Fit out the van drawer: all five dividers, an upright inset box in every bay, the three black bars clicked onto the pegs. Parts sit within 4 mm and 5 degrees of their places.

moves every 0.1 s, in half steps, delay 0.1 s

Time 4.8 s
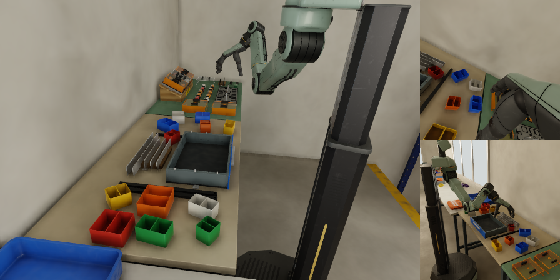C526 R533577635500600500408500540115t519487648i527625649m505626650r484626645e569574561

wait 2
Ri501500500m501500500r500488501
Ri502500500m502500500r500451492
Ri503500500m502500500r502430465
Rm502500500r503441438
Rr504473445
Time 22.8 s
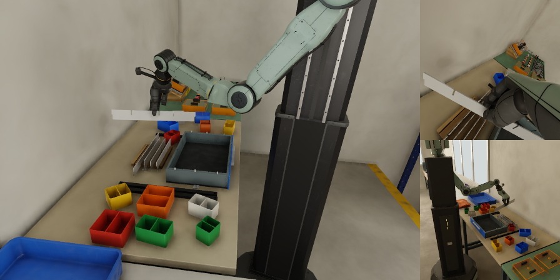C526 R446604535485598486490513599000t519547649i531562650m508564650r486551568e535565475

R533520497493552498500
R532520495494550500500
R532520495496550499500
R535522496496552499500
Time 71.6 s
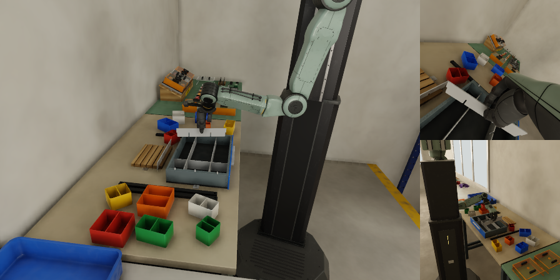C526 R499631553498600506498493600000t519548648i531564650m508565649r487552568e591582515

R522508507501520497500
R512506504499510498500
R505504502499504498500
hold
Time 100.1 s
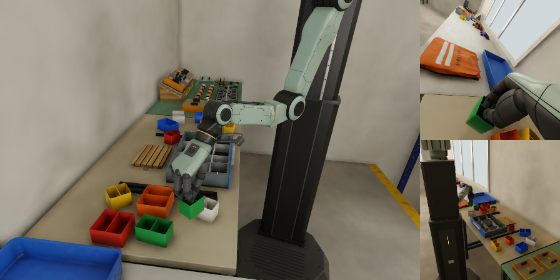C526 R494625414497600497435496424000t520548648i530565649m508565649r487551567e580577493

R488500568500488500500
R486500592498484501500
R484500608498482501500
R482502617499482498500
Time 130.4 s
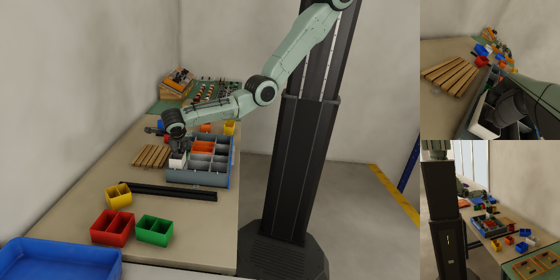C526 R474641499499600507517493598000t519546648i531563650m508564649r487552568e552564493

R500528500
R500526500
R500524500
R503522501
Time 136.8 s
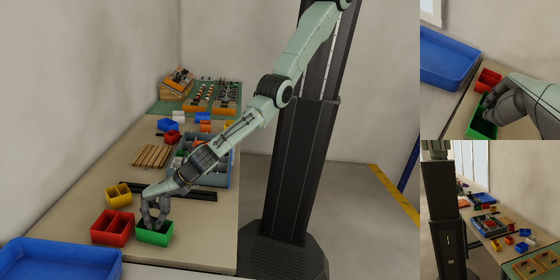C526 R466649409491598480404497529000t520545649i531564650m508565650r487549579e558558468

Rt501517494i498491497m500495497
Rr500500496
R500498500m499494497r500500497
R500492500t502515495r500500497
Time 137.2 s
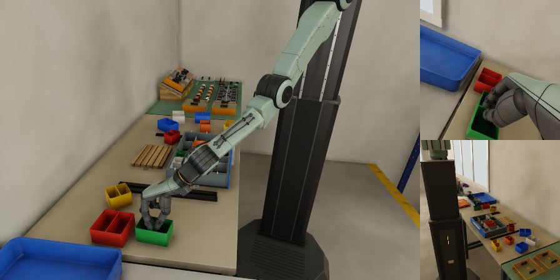C526 R466649409491598480404497529000t519547648i531563650m509565649r487549576e558558468

R500470500r500500497
R500446500r500501497
R500426500
R500418500r500501497
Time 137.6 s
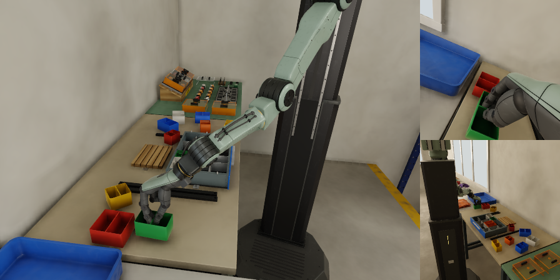C526 R466641409491598480404497529000t519547649i531563650m508565649r487549572e561561471

R500426500
R500442500r500501497
R500470500
hold
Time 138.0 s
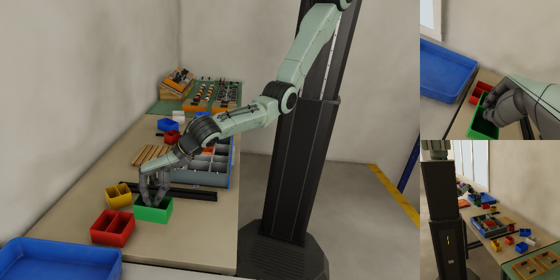C526 R466626409491598480404497529000t519547649i531563650m508565649r487551568e565564474

hold
R507498519
R513498542
R521500569500498500500
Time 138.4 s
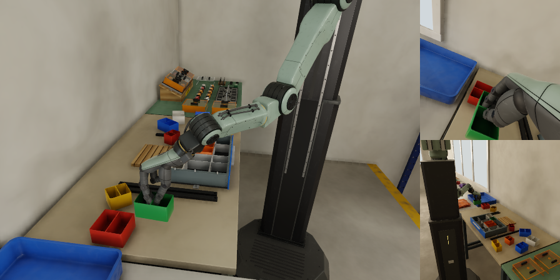C526 R467626412491598481404497529000t519547649i531563650m508565649r487551568e566565475

R525500589
R528502602500498500500
R530500606500498500500
R530502608
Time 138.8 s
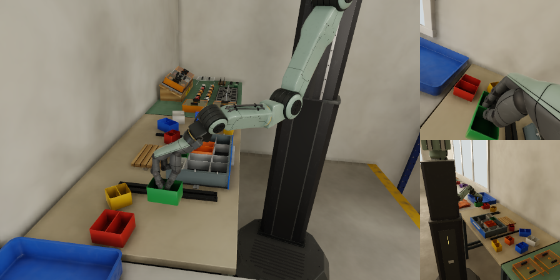C526 R473626432491598480404497527000t519547649i531563650m508565649r487551568e575575489

R530502608500498500500
R533502609
R531500610501498497500
R531500610501498497500
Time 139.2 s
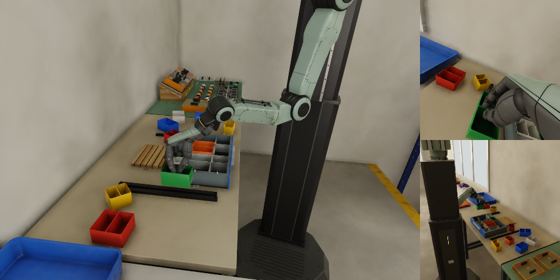C526 R480626456491598480403497526000t519547649i531563650m508565649r487551568e589581504

R531500610500498500500
R531502610500498500500
R532502607
R532500607502498499500
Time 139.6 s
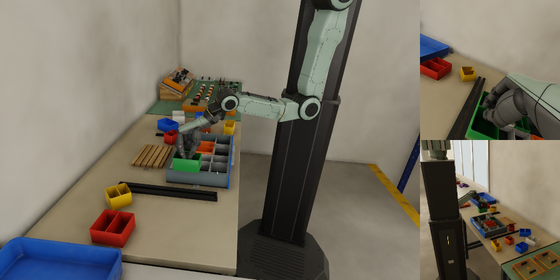C526 R487626481492597479403497524000t519547649i531563650m508565649r487551568e602583513

R530502608
R531506610
R530508606500498500500
R524510585
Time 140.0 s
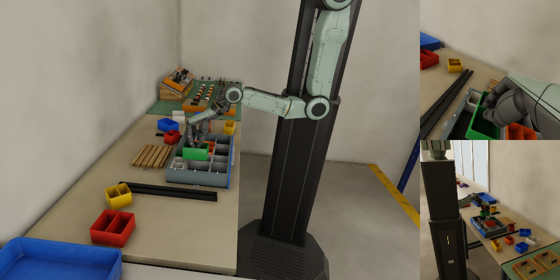C526 R494627505493597479403498522000t519547649i531563650m508565649r487551568e613583515

R518514562
R511512536
R505506519
R501502508t503515495r500501499
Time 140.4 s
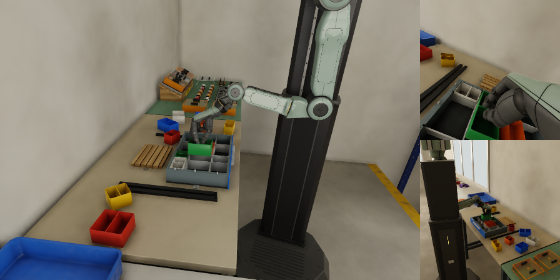C526 R497629517493597479402497522000t519547649i531563650m508565649r487551568e617583513

hold
R500500500
hold
hold
R495508493512498492500
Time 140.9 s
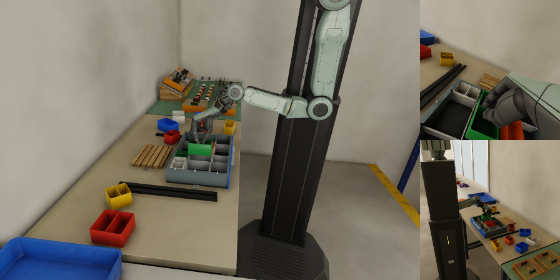C526 R498630517493598479402498522000t520547649i531563650m508565649r487552567e617583513

R492518490522498486500
R493522492516498490500
R499524496505500496500
R500516500
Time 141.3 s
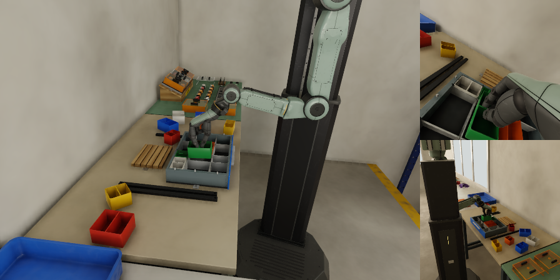C526 R497634516500599489402502521000t520547649i531563650m508565649r487552567e613583514

R502508499
R497504497
R494504496
R496508499495500504500
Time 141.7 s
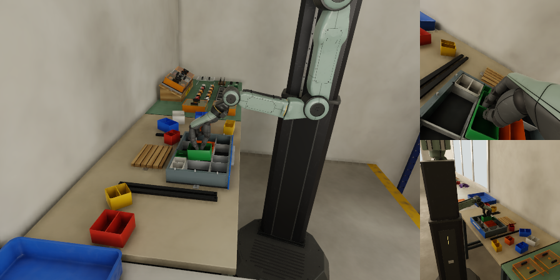C526 R496636516500599489402502521000t520547649i531563650m508565649r487552567e613583514

R502514506489500506500
R507520508491500505500
R506520506494500506500
R503524503
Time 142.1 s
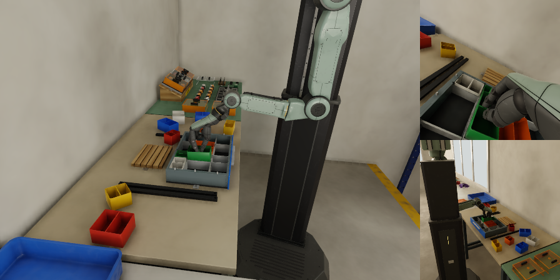C526 R497639517497599484402500521000t520547649i531563650m508565649r487552567e614583514

R503524501499500503500
R503524501497500503500
R505522502496502506500
R503518503
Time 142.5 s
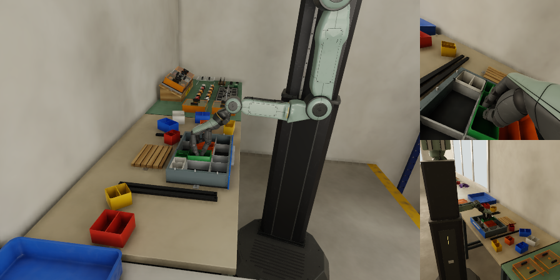C526 R497645517494598481402498521000t520547649i531563650m508565649r487552567e616583513

R503516503499500503500
hold
R500504500
hold
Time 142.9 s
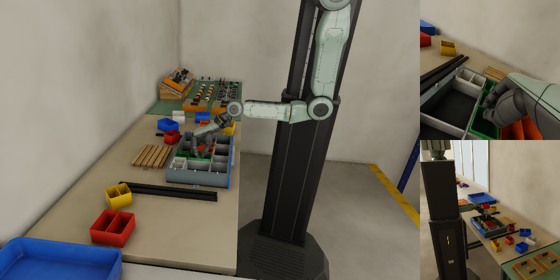C526 R497647517492598480402496521000t520547649i531563650m508565649r487552567e617583513

hold
Rt503512496i498494498m500495498
Rt501504499i499498499m500498499
Rt500499500i500501500m500501500
hold
Rt500499500i500501500m500501500
Rt500499500i500501500m500501500
Rt500497500i500503500m500503500
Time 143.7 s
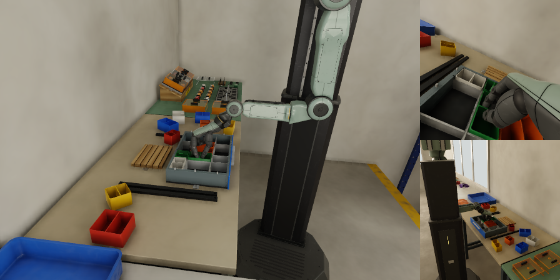C526 R497647517492598480402496521002t519545649i531565650m508567650r487552567e617583513

Rt500495500i500507500m500505500r500499504
Rt500496500r500497507
Rt500498500m500502500r500497509
R500496500r500498508
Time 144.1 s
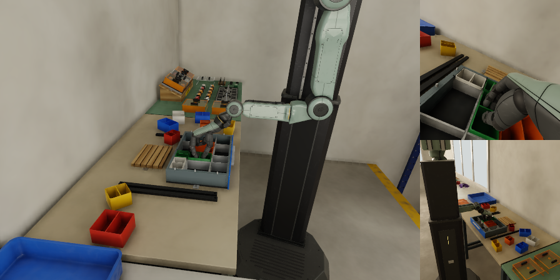C526 R497648517492598480402496521012t519540649i531571650m508572650r487549572e617583513

R500478500
R499456503r500500503
R490440520
R478438544
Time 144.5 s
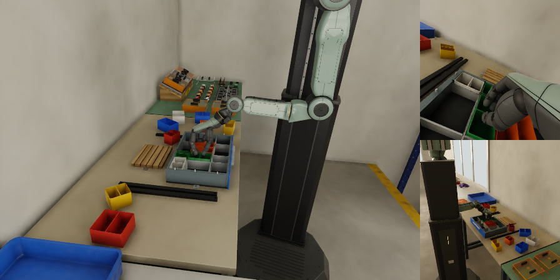C526 R497641518492598481402496521012t519540649i531572650m508572650r487548579e617583513

R462454571500502500500
R452474592500504500500
R447482602500506500500
R448482604500508500500
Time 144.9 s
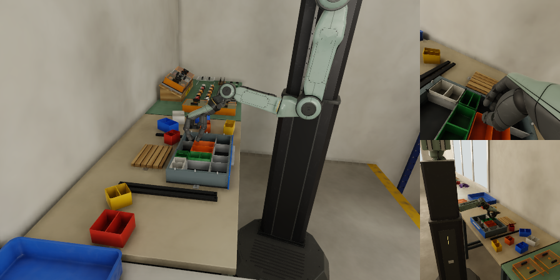C526 R489632535491598480403496523012t519540649i531572650m508572650r487548579e607584515

R448480604502508499500
R449480601502510499500
R449482601502512499500
R449482601502514499500
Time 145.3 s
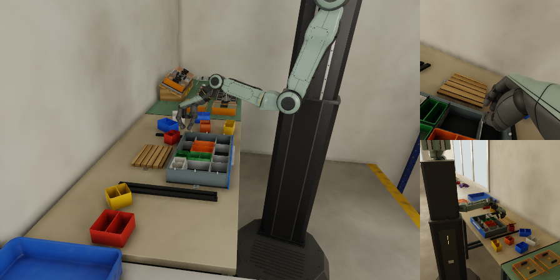C526 R477628558490598481405497530012t519540649i531572650m508572650r487548579e591582523

R449480601502516499500
R449480601503516501500
R449482601501518502500
R449482601500520500500
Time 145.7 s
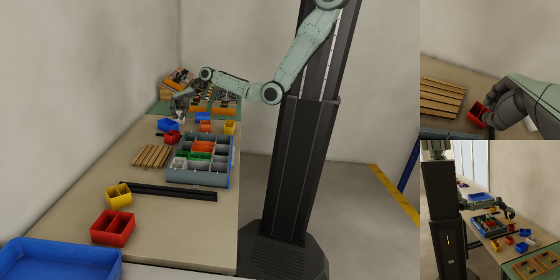C526 R466624580489598482409497540012t519540649i531572650m508572650r487548579e576576535

R449480601502522499500
R449480601503524501500
R449482599503524501500
R451482594502524499500
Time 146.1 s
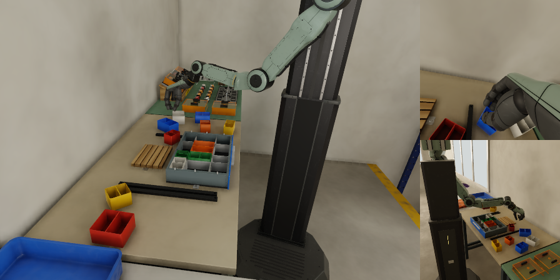C526 R455620603486598483416498555012t519540649i531572650m508572650r487548579e562566548

R460484578502520499500
R470490558503516501500
R485496529504510501500
R496498508
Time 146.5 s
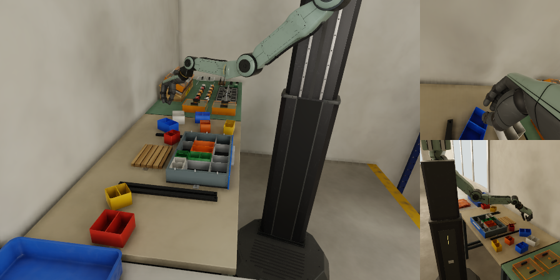C526 R447617619485598485425498566012t519540649i531572650m508572650r487548579e550553559

hold
hold
hold
hold
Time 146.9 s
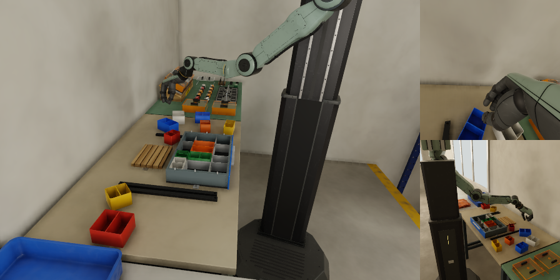C526 R447617619485598487425497566012t519540649i531572650m508572650r487548579e549552559

R499502498
R499514498e500514500
R500530500e500532500
R500544500e500542500
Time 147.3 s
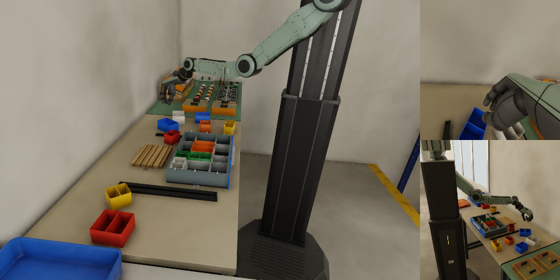C526 R446620619485598487425497566012t519540649i531572650m508572650r487548579e549553559

R500552500e500542500
R500548500e500540500
R500542500e500540500
R500536500e500540500
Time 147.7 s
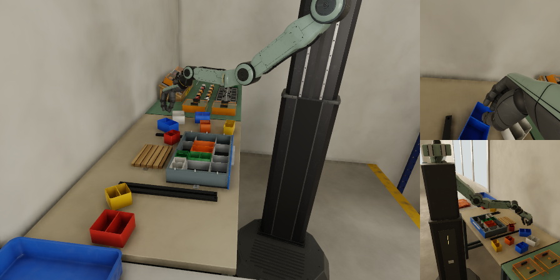C526 R446630619485598487425497566012t519540649i531572650m508572650r487548579e549562559

R502536499e502542499
R500526500e502544499
R500512500
hold
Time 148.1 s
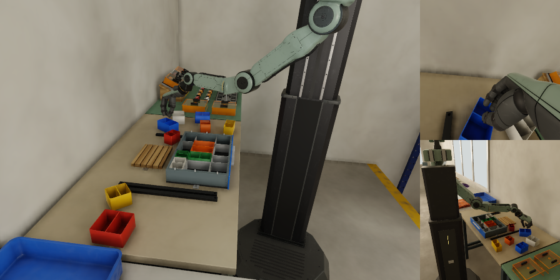C526 R446637619484598487425497566012t519540649i531572650m508572650r487548579e549571559

hold
hold
hold
R502524499498500501500
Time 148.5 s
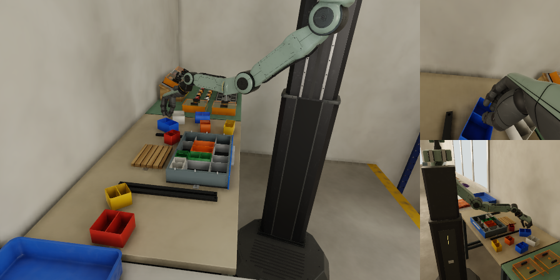C526 R446637619484598487425497566012t519540649i531572650m508572650r487548579e549572559

R504544499499500503500
R504548499
R502542499
R502530499
